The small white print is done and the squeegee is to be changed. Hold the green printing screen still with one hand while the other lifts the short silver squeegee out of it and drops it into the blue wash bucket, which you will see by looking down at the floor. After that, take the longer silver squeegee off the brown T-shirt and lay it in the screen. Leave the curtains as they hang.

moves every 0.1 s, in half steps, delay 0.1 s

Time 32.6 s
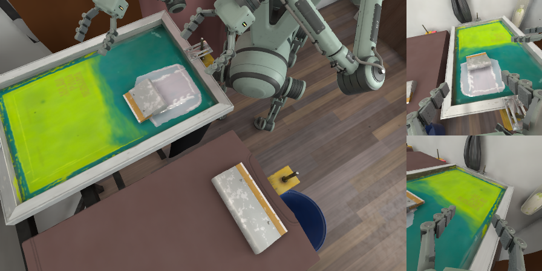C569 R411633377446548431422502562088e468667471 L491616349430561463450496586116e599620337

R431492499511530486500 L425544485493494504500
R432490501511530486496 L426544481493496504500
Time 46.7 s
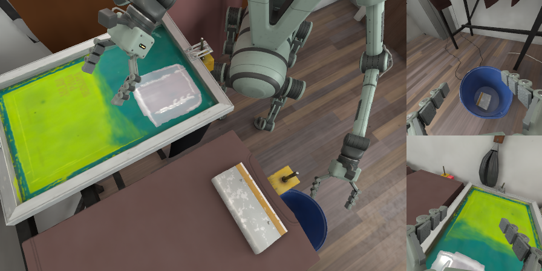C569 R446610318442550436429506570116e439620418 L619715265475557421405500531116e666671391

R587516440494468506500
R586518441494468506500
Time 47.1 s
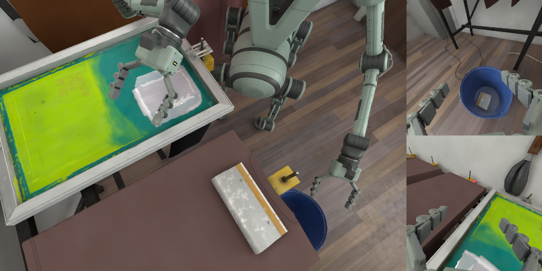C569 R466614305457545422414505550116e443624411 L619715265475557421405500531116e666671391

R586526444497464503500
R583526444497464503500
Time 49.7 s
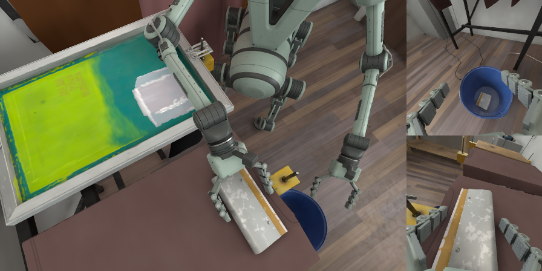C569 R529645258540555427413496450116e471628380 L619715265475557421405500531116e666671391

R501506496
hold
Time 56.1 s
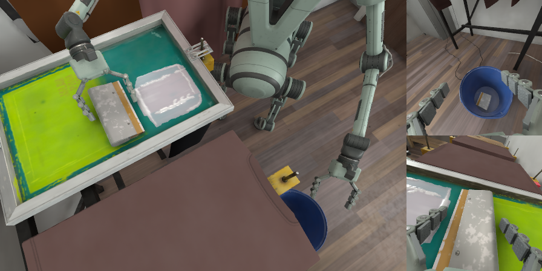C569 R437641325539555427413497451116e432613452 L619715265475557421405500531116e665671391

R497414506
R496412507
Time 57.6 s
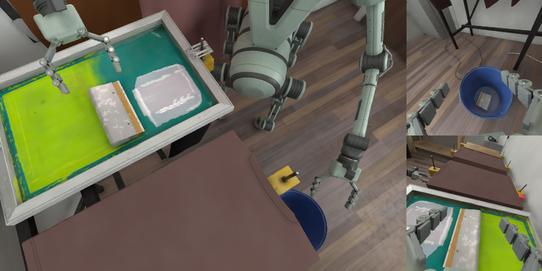C569 R436612327539555427413497451116e431609448 L619715265475557421405500531116e665671391

done
